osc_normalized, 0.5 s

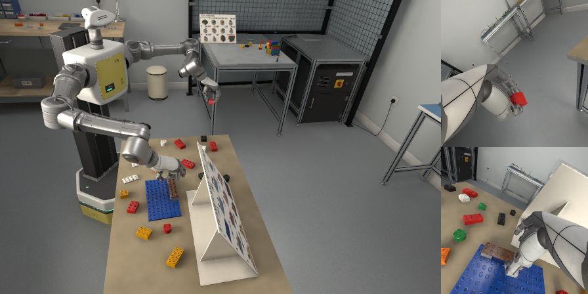R 741 -438 88, -5 21 -98, 84 53 7, 48, tips 12 10 132, 18 97 134, 5 53 107, -11 43 71. L 625 253 98, 0 0 -100, -92 -39 0, 25, tips 15 -29 134, 26 -70 135, 7 -70 135, -11 -47 60. Base. Camera 1192 -1178 884, -26 76 -59, 93 37 7

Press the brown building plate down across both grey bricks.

[0.000, 0.000, 0.000, 0.000, 0.000, 0.000, -1.00, -0.010, -0.061, -0.010, 0.023, 0.047, -0.006, 0.007, 0.242, 0.061, 0.000, 0.000, 0.000, 0.000, 0.000, 0.000, 0.000, 0.000, 0.000, 0.81, 0.000, 0.000, 0.000, 0.000, 0.000, 0.000, 0.000, 0.000, 0.000, 0.000, 0.000, 0.000, 0.000, 0.000, 0.000]
